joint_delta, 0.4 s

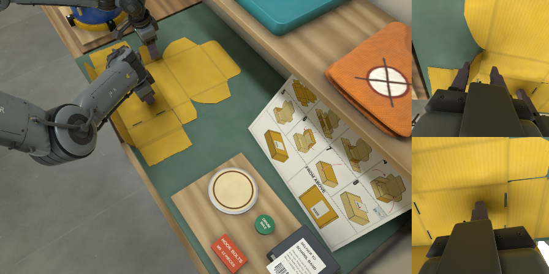R joints 26 10 -59 64 -35 -58 88, 455 -34 817, 21 0 -98, 0 -100 0, 0. L joints 25 0 -19 55 -22 -73 35, 553 120 862, 9 0 -100, -7 -100 0, 50. Torso joints 622. Base. Camera 264 -652 1638, 28 41 -87, 83 -56 -1

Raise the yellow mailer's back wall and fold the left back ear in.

R499500488488514511495500 L496500507505495497499450 T499 B500500500
